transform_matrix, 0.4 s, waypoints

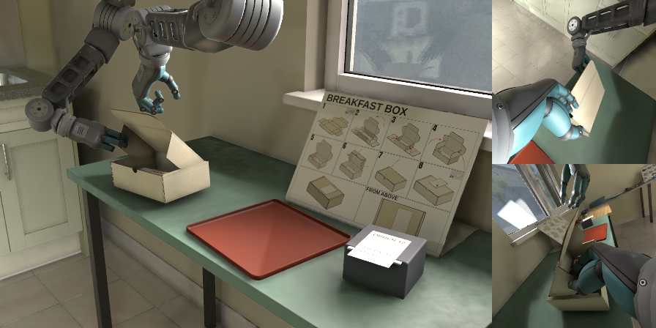R 109 -208 922, -86 -13 -50, -16 99 2, 0, tips 15 40 123, 22 52 124, 6 53 126, -10 43 56. L 55 -7 1066, -68 -24 -70, -71 45 54, 36, tips 15 -21 124, 24 -73 126, 6 -72 125, -10 -40 66. Base. Camera 507 1123 1330, -48 -81 -33, -86 51 0
right matrix: -0.490 -0.161 -0.857 0.109 -0.097 0.987 -0.130 -0.208 0.866 0.019 -0.499 0.922; gripper: 0.000; thumb: 0.015 0.040 0.123; index: 0.022 0.052 0.124; middle: 0.006 0.053 0.126; ring: -0.010 0.043 0.056
left matrix: -0.181 -0.715 -0.676 0.055 -0.860 0.448 -0.244 -0.007 0.477 0.537 -0.696 1.066; gripper: 0.036; thumb: 0.015 -0.021 0.124; index: 0.024 -0.073 0.126; middle: 0.006 -0.072 0.125; ring: -0.010 -0.040 0.066
base: 0.000 0.000 0.000

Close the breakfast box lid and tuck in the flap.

right matrix: -0.495 -0.155 -0.855 0.109 -0.092 0.988 -0.126 -0.207 0.864 0.016 -0.503 0.921; thumb: 0.020 0.069 0.110; index: 0.022 0.046 0.122; middle: 0.004 0.030 0.109
left matrix: -0.081 -0.742 -0.666 0.049 -0.912 0.325 -0.250 -0.017 0.402 0.587 -0.703 1.081; index: 0.024 -0.072 0.125; ring: -0.010 -0.041 0.065
